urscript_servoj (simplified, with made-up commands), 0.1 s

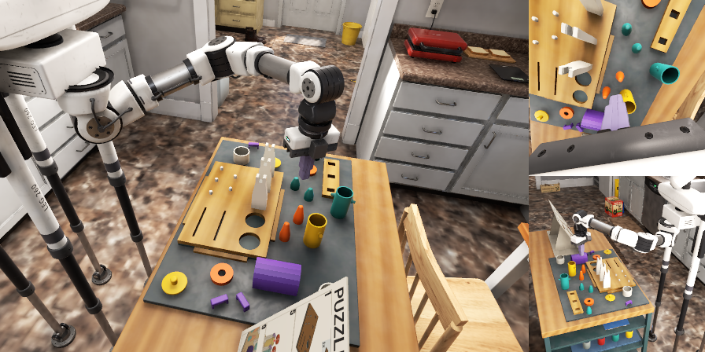R joints -43 107 81 88 73 99 12, 775 -32 189, 0 0 -100, 87 50 0, 0. Torso joints 652. Base. Camera 748 -619 672, -9 75 -66, 98 17 7
servoj([-0.7518, 1.8719, 1.4133, 1.5400, 1.2675, 1.7308, 0.2091])
rq_move(255)
set_torso([0.652])
set_base([0.000, 0.000, 0.0000])

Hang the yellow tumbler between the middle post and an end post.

servoj([-0.6795, 1.8445, 1.4626, 1.4848, 1.3020, 1.6980, 0.1821])
rq_move(162)
set_base([0.000, 0.000, -0.0001])
